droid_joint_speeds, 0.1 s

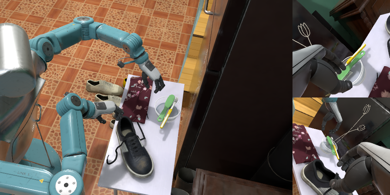R joints 110 5 -86 120 -139 86 -99, 478 121 788, 16 12 -98, 81 56 20, 36, tips 15 22 124, 21 72 126, 4 72 125. L joints 50 69 -19 113 69 -63 9, 600 352 745, 10 -4 -99, -93 35 -11, 29, tips 15 -24 125, 21 -69 126, 4 -69 125. Torso joints 61. Camera 698 -523 1807, -8 61 -79, 97 22 6

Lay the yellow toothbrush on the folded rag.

[0.07, 0.61, 0.16, 0.43, 0.23, 0.09, 0.00, 0.63, 0.000, 0.000, 0.000, 0.000, 0.000, 0.000, 0.000, 0.000, 0.000, 0.51, -0.71, -0.41, -0.04, -0.80, -0.37, 0.53, 0.69, 0.000, 0.000, 0.000, 0.000, 0.000, 0.000, 0.000, 0.000, 0.000, 0.000]
